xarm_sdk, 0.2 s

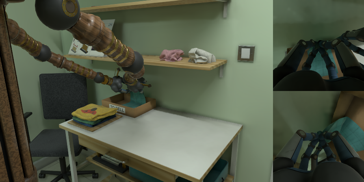R 993 151 160, 83 34 -44, -54 67 -52, 5, tips 0 -13 174, 11 2 173, 1 12 174, -10 -2 172. L 994 244 133, 83 -34 -44, 12 -66 74, 8, tips 0 16 177, 12 1 176, -2 -12 176, -9 0 174. Base. Camera -358 -874 617, 76 59 -28, 61 -79 -4
right.set_servo_cartesian([992.8, 151.5, 160.5, -130.3, 47.4, -100.1])
right.set_gripper_position(22)
right.move_thumb(0.0, -12.8, 174.5)
right.move_index(10.9, 1.7, 173.1)
right.move_middle(1.5, 11.9, 174.2)
right.move_ring(-9.5, -2.1, 172.2)
left.set_servo_cartesian([994.1, 243.6, 132.8, 120.7, -30.6, 50.8])
left.set_gripper_position(36)
left.move_thumb(0.0, 16.3, 176.7)
left.move_index(12.2, 1.2, 176.0)
left.move_middle(-1.6, -11.6, 175.6)
left.move_ring(-9.2, 0.2, 173.8)
base.move(0.0, 0.0, 0.0)

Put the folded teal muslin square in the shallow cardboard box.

right.set_servo_cartesian([985.9, 148.7, 147.2, -135.0, 46.7, -103.5])
right.set_gripper_position(0)
right.move_thumb(0.0, 1.4, 164.9)
right.move_index(-11.0, -0.4, 158.0)
right.move_middle(0.2, -11.2, 157.9)
right.move_ring(9.8, -0.2, 158.6)
left.set_servo_cartesian([992.9, 247.1, 117.1, 124.1, -28.5, 49.1])
left.set_gripper_position(0)
left.move_thumb(0.0, -3.0, 164.8)
left.move_index(-15.5, -0.4, 156.0)
left.move_middle(-0.4, 15.2, 156.5)
left.move_ring(13.6, 0.4, 157.0)
base.move(0.0, -0.1, 0.0)
